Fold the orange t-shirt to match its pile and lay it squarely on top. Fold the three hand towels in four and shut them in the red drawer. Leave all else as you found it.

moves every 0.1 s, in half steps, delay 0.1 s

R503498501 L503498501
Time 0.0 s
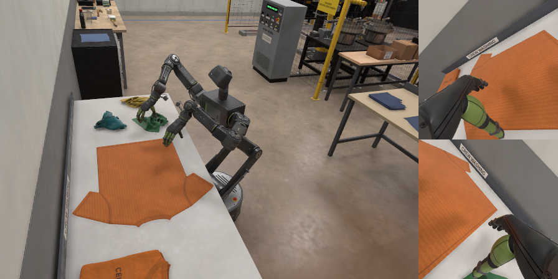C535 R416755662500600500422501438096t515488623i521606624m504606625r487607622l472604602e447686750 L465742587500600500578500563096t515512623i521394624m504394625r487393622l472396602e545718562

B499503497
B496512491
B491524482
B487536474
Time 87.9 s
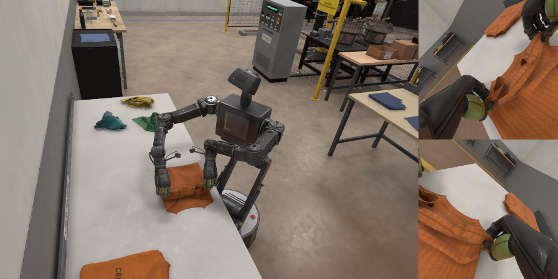C535 R464778517502600495533495406001t517544621i521560625m504559624r488556622l472558609e450730617 L516778535500600495497505600003t516458622i521440625m504440625r487445621l472443609e570706518

hold
hold
hold
hold
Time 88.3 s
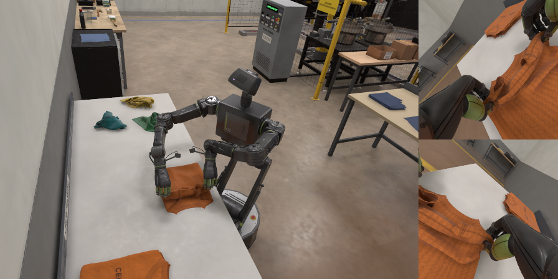C535 R464778517502600495533495406001t517544621i521560625m504559624r488556622l472558609e450730617 L516778535500600495497505600003t516458622i521440625m504440625r487445621l472443609e570706518

hold
R504508498 L504508498
R505516496 L505518496
R504522494 L504522494
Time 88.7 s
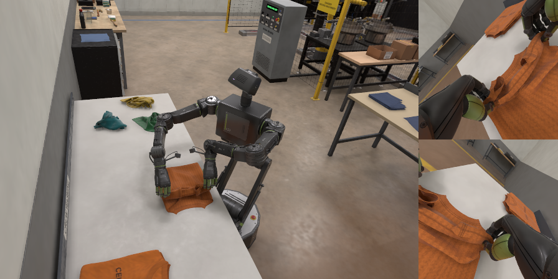C535 R464779517502600495533495406001t517544621i521560625m504559624r488556622l472558609e450730616 L516779535500600495497505600003t516458622i521440625m504440625r487445621l472443609e570706518

R504520494 L506520493
R505514496t500505499i500493499m500498500r500501500l500501500 L504514494t500493497i500508497m500503499r500499500l500498500
R505508496t499494502i499500500m500503501r500506500l500506500 L505508496t499504501i500500499m500499500r500494500l500493500
R505504496t499487503i500504500m500505501r500508500l500507500 L505504496t499511502i500496500m500496500r500491500l500491500
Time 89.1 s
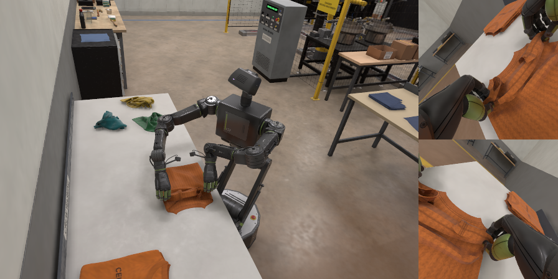C535 R464783515502600495533495406001t516543621i521560625m504559624r488556622l472558609e451732615 L516783534500600495497505600003t516458622i521440625m504440625r487444621l472443609e570709517

R505500496t499485503i500506501m500506501r500508500l501507500 L505500496t499514502i500493500m500494500r500491500l500491500
R505498496t499487502i500508501m500506501r500507500l500507500 L504498494t499514502i500492501m500494501r500493500l500493500
R504496494m500505500r500505500l500506500 L504498494t499508501m500495501r500495500l500494500
R506496493t500494500i500505500m500505500r500505500l500506500 L504498494t500505500i500496500m500496500r500495500l500495500
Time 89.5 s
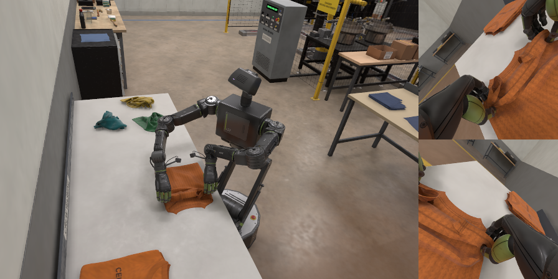C535 R464784514502600495533495406021t515529625i521565626m504565626r488565622l473567609e452733614 L517784533500600495497505600023t515472624i521434625m504434625r487434621l472432609e571710517

R506496493t500497500 L504498494t500503500i500496500m500496500r500495500l500495500
R506498493t500495500i500505500m500505500r500505500l500505500 L505496491t500504500i500495500m500495500r500495500l500495500
R505498491r500504500l500504500 L507496490t500504500i500495500m500495500r500495500l500495500
R506498489t500494500i500506500m500506500r500506500l500506500 L508498488t500505500i500495500m500495500r500495500l500495500
